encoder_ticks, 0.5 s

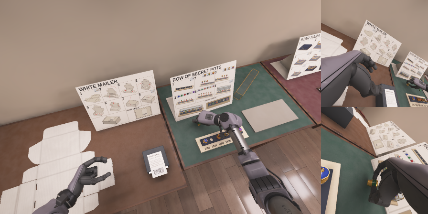R joints 8 25 76 68 -55 -80, 509 -360 30, 29 3 -96, 57 80 19, 8, tips 15 29 108, 22 59 109, 5 45 63, -12 43 56, -28 40 51. L joints -26 23 135 51 -52 52, 368 170 237, 8 -90 -43, -95 -20 23, 48, tips 15 -16 124, 23 -78 126, 5 -78 125, -11 -40 66, -27 -37 59. Torso joints 581. Base. Head -17 60. Camera 223 -20 877, 47 -15 -87, -30 -96 0
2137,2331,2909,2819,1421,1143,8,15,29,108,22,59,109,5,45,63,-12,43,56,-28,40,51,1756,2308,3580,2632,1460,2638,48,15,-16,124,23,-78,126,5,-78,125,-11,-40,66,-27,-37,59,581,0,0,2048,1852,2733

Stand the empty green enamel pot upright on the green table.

2028,2315,3010,2832,1584,799,0,16,40,104,21,49,104,5,45,63,-12,42,56,-27,40,52,1756,2308,3580,2631,1460,2638,48,15,-15,124,23,-79,125,5,-79,125,-11,-40,66,-27,-37,59,581,0,0,2048,1852,2733
